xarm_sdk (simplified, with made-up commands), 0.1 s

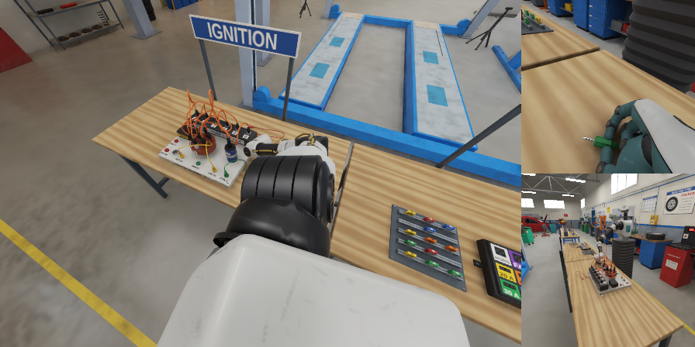R 38 -554 -4, -44 -17 -88, -35 94 0, 1, tips 18 35 106, 22 57 108, 7 44 65, -10 41 57, -22 41 52. Base. Head -73 55. Camera 11 -75 736, 17 -54 -82, -95 -30 0
arm.set_servo_cartesian([37.9, -553.9, -4.0, -179.9, -28.3, -159.8])
arm.set_gripper_position(5)
arm.move_thumb(18.1, 34.7, 106.0)
arm.move_index(21.8, 57.0, 108.2)
arm.move_middle(6.5, 43.5, 64.8)
arm.move_ring(-9.7, 41.4, 57.1)
arm.move_little(-21.5, 40.9, 51.9)
base.move(0.0, 0.0, 0.0)
head.move(-72.6, 55.1)

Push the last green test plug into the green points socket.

arm.set_servo_cartesian([37.7, -554.0, -4.7, -179.9, -28.3, -159.8])
arm.set_gripper_position(0)
arm.move_thumb(19.1, 46.7, 100.0)
arm.move_index(20.8, 45.0, 101.3)
arm.move_middle(6.5, 44.5, 62.8)
arm.move_ring(-9.8, 41.5, 56.4)
arm.move_little(-21.2, 41.2, 51.7)
base.move(0.1, -0.1, 0.0)
